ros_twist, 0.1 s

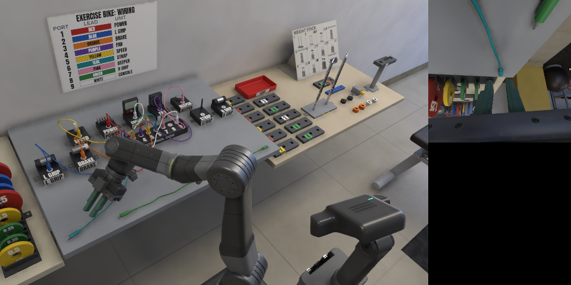R 455 329 63, -14 71 -69, -97 -24 -4, 19. Base. Camera -215 483 974, 54 -50 -68, -60 -79 12

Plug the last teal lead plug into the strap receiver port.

twist: {linear: {x: -0.018, y: 0.044, z: -0.037}, angular: {x: 0.13, y: 0.15, z: -0.09}}
gripper: {position: 0.019}
cmd_vel: {linear: {x: 0.000, y: 0.000}, angular: {z: 0.00}}
